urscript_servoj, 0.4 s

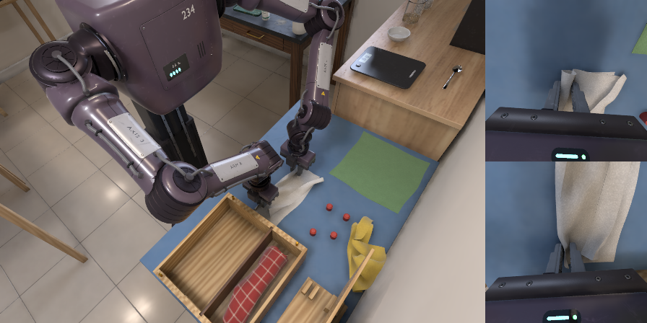R joints 65 6 -119 85 -56 -22 79, 316 9 15, -1 0 -100, 100 0 -1, 12. L joints 49 45 -96 98 -56 -33 44, 335 185 14, 0 1 -100, 100 0 0, 19. Torso joints 865. Base. Camera 647 -332 901, -45 39 -80, 75 65 -10
servoj([1.1305, 0.1024, -2.0795, 1.4830, -0.9817, -0.3878, 1.3752]) # right
rq_move(227) # right
servoj([0.8515, 0.7873, -1.6781, 1.7027, -0.9763, -0.5696, 0.7684]) # left
rq_move(212) # left
set_torso([0.865])
set_base([0.000, 0.000, 0.0000])

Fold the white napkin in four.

servoj([1.1310, 0.1078, -2.0798, 1.4887, -0.9772, -0.3899, 1.3726]) # right
rq_move(236) # right
servoj([0.8479, 0.7913, -1.6791, 1.7084, -0.9729, -0.5711, 0.7679]) # left
rq_move(235) # left
set_base([0.000, 0.000, 0.0002])
